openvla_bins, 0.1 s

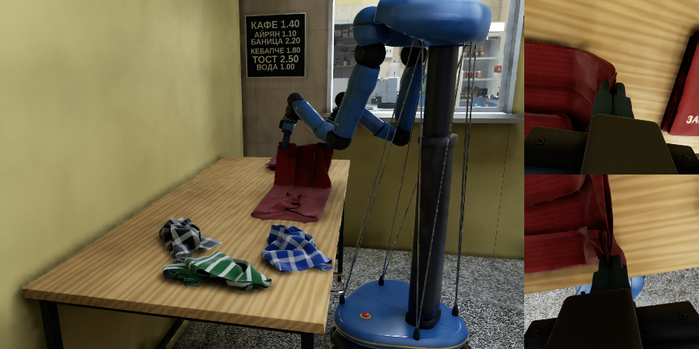R 308 -136 2004, -28 91 30, 24 -24 94, 4. L 110 -144 2049, -20 89 42, 24 -37 90, 6. Base. Camera 1359, -2 -97 -25

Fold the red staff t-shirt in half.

128 128 128 128 128 128 8 128 128 128 128 128 128 10 123 139 128
